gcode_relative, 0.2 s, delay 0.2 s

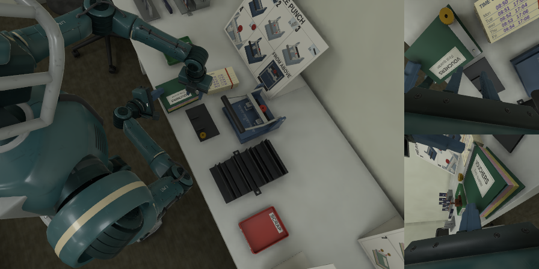R 422 130 856, 91 18 -37, -25 -49 -84, 0. L 500 17 888, 0 1 -100, 40 -92 0, 38. Base. Camera 132 -342 1745, 30 24 -93, 72 -69 5

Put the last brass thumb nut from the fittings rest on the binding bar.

T1 G91 G1 X0.0 Y0.0 Z0.0 A0.0 B0.0 C0.0 S0.2
T2 G91 G1 X-20.8 Y-37.2 Z-2.4 A-0.2 B0.1 C17.3 S37.6
